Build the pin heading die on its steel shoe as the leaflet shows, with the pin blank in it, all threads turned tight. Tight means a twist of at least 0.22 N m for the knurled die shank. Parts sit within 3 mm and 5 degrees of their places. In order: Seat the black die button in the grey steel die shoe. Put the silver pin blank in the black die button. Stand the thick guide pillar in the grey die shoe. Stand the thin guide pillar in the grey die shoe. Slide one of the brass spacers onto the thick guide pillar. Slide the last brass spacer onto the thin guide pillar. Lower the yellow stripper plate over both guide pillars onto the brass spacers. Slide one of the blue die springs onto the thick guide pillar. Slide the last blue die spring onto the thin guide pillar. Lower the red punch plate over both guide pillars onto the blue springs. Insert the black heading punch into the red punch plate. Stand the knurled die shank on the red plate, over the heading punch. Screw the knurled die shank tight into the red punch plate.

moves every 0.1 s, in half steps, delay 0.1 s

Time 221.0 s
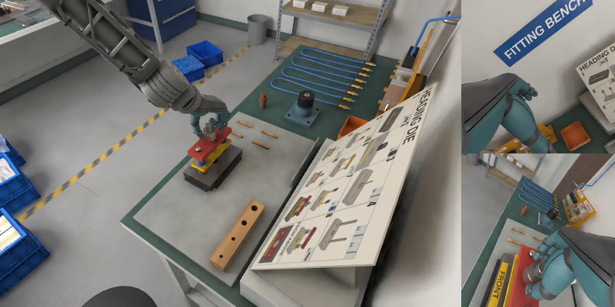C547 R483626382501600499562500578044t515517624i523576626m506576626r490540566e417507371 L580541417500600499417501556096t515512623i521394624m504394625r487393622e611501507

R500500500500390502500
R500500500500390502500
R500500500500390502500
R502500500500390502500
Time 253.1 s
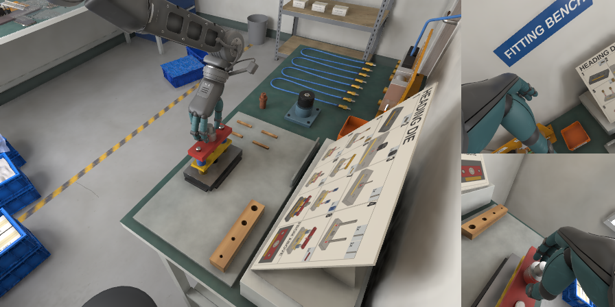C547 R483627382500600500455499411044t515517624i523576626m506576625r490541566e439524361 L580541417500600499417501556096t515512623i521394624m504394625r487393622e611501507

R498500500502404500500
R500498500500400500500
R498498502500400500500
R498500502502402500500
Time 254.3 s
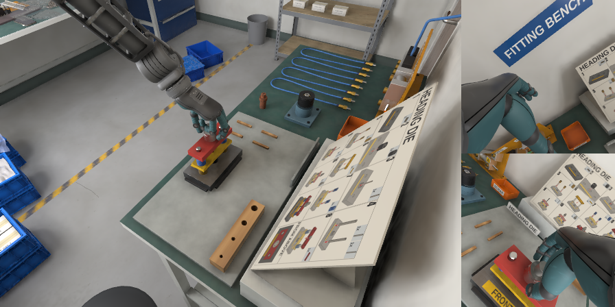C547 R483627382500600500594500466044t515517624i523576626m506576625r490541566e415502372 L580541417500600499417501556096t515512623i521394624m504394625r487393622e611501507

hold
Rt500501500i501498500m500498500
R502500498t500505500i500494500m500495500
Ri500494500m500495500
Rt500504500i500494500m500495500
Rt500504500i500494500m500495500
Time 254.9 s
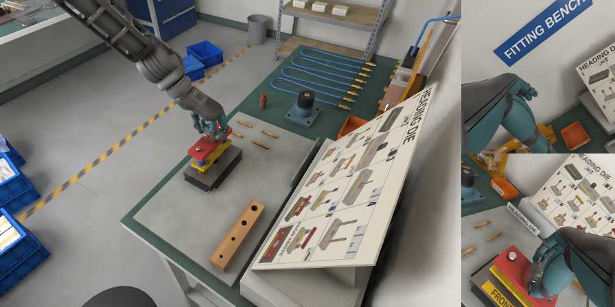C547 R483627382500600500594500465035t515521624i523570626m506572625r490541566e415502372 L580541417500600499417501556096t515512623i521394624m504394625r487393622e611501507

Rt500504500i500494500m500495500
Rt500499500i500494500m500495500
Ri500499500m500495500
Rt501508499i499495499m500497499
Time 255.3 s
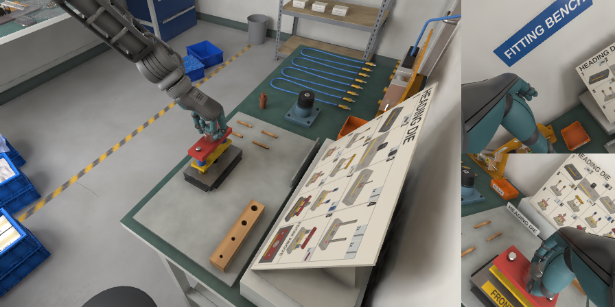C547 R483627382501600500594500465030t515521624i524565626m506565626r490541566e416502372 L580541417500600499417501556096t515512623i521394624m504394625r487393622e611501507

Rt502524494i498489496m500492496r500500498
R500500500500504500500t504536488i498483494m499486494r500500497
R500500500500528500500t504537485i498480492m499484492
R500498500498552500500t504537485m499483492r500500497
R500498500498564500500i496480493r500500497
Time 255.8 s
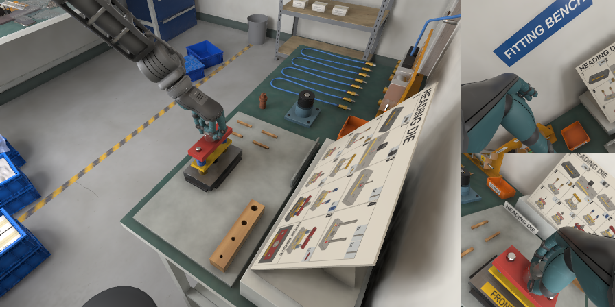C547 R483627382500600500588500453025t514525624i525564625m506566625r490541563e417504371 L580541417500600499417501556096t515512623i521394624m504394625r487393622e611501507

R500498500500566500500t506536486m499482492
R500498500500566500500r500500497
R500498500500564500500
R500498500500564500500t508536486r500501497
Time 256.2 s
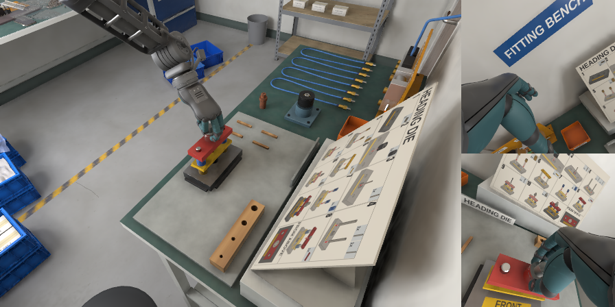C547 R483627382501600500556500417025t512525624i524564626m506566625r490541559e422511367 L580541417500600499417501556096t515512623i521394624m504394625r487393622e611501507

R500498500498566500500
R500498500498566502500
R500498500500562502500r499501499
R500498500500548500500t511536486
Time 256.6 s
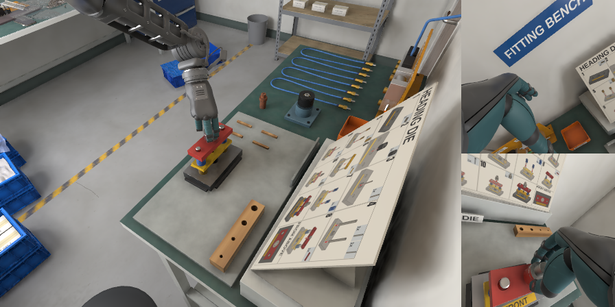C547 R483627382500600500511500401024t510525624i524563626m506566625r490542557e430519364 L580541417500600499417501556096t515512623i521394624m504394625r487393622e611501507

R498498500500532500500
R498500500500498500500t515536486r500501499
hold
hold
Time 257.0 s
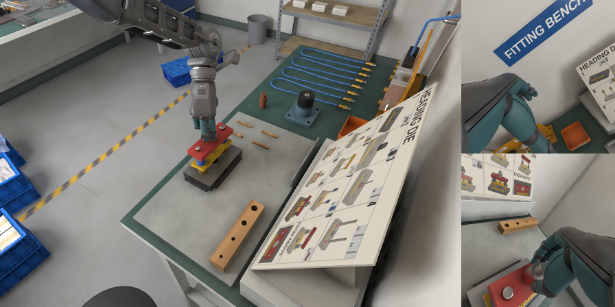C547 R483627382501600500499500400024t510525624i524563626m506566625r489543556e431520364 L580541417500600499417501556096t515512623i521394624m504394625r487393622e611501507

hold
Rt514537485m499481491
hold
R498500500500512500500
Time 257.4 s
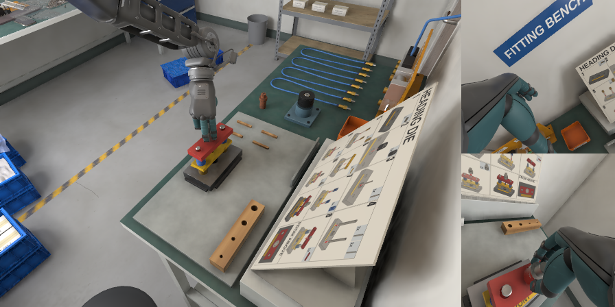C547 R483627382501600500500500400024t510525624i524563626m505566625r490543555e431520364 L580541417500600499417501556096t515512623i521394624m504394625r487393622e611501507

R496500501500526500500t515537485i496481492
R497500503500534500500
R497498503500536502500
R497498503500530502500t517537485m500482492
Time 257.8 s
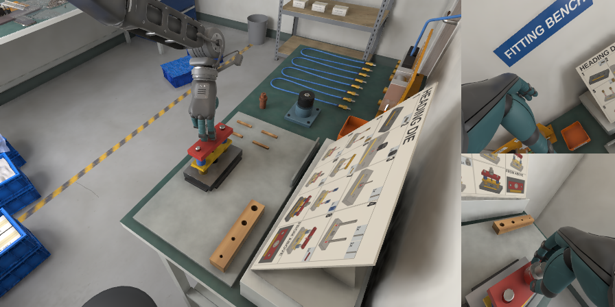C547 R483627382501600500480500402024t510525624i523563625m505566625r490543555e434522363 L580541417500600499417501556096t515512623i521394624m504394625r487393622e611501507

R497500503500520500500
R498500500500492500500
hold
hold
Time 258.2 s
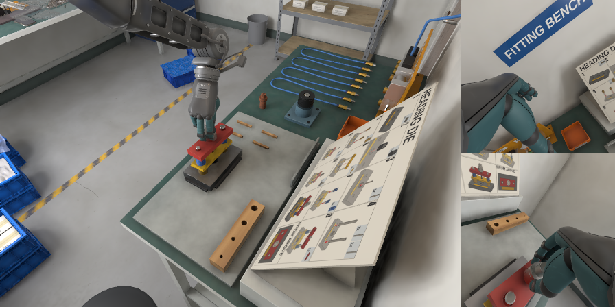C547 R483627382500600499479499402024t512525624i523564625m505565625r490543555e434523363 L580541417500600499417501556096t515512623i521394624m504394625r487393622e611501507

hold
hold
Rt510522494i498489496m500490496
Rt501502500i500499500m500499500
Rt500498500i500502500m500502500
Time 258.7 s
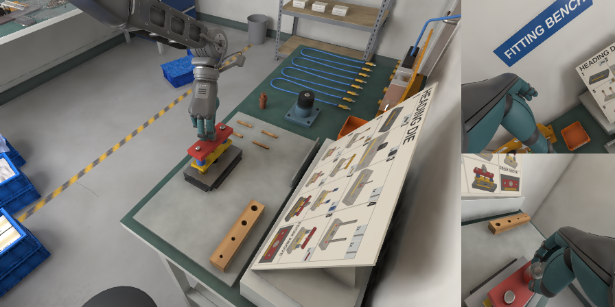C547 R483627382500600499479499402026t512524624i524564626m505566625r490543555e434523363 L580541417500600499417501556096t515512623i521394624m504394625r487393622e611501507

Rt500496500i500504500m500504500
Rt501493500i499510500m500509500r500499502
Rt502489500i499515499m500512500r500498506
Rt502493500i500512499m501508500r501497507
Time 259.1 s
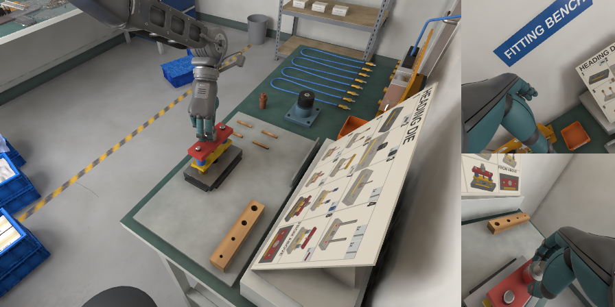C547 R482627382500600499479500402043t513517624i523575626m506575625r490542558e434523363 L580541417500600499417501556096t515512623i521394624m504394625r487393622e611501507

Rt502498500i501505500r500498506
Ri501499500r500499504
Rr500500503
Ri500499500
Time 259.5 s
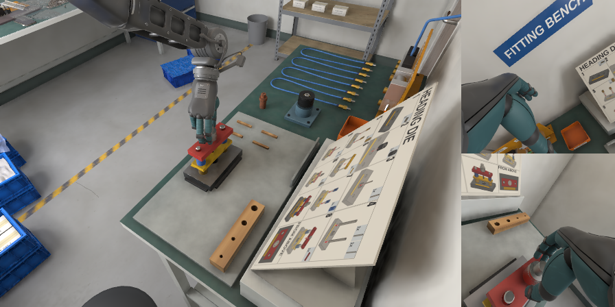C547 R482627382500600499478499402049t515514624i524579625m506579625r490540565e434523363 L580541417500600499417501556096t515512623i521394624m504394625r487393622e611501507

hold
Rr500500501
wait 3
R500498502t500505500i500495500m500495500
R503498503
Rt500505500i500495500m500495500
Rt500504500i500495500m500495500
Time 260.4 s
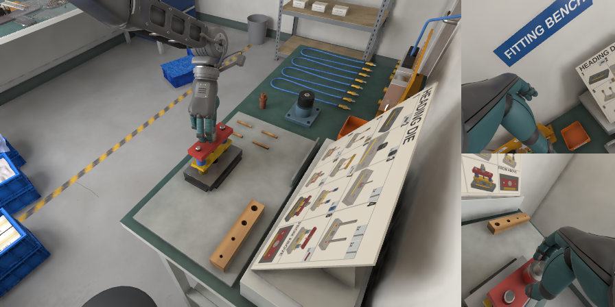C547 R483627382500600499479499402041t515518624i524575625m506574625r490540566e434523363 L580541417500600499417501556096t515512623i521394624m504394625r487393622e611501507

Rt500504500i500495500m500495500
Rt500504500i500495500m500495500
Rt500504500i500495500m500495500
Rt500505500i500495500m500500499
